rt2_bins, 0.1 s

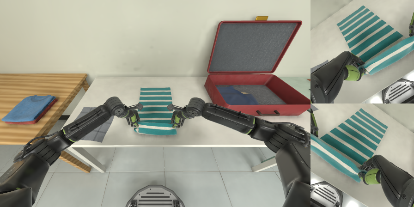R 456 -112 69, -31 18 -93, 95 10 -30, 0, tips 18 47 122, 24 57 126, 3 51 124, -13 48 122, -28 50 109. L 461 111 68, -31 -19 -93, -95 11 30, 0, tips 20 -50 121, 25 -59 127, 4 -51 123, -13 -50 122, -28 -51 109. Base. Head 0 46. Camera 104 0 626, 69 0 -72, 0 -100 0

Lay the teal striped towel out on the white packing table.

0 131 128 126 127 137 128 255 128 128 128 128 128 128 128 128 128 128 128 128 128 128 128 130 128 125 128 136 128 255 128 128 128 128 128 128 128 128 128 128 128 128 128 128 128 128 128 128 128 128
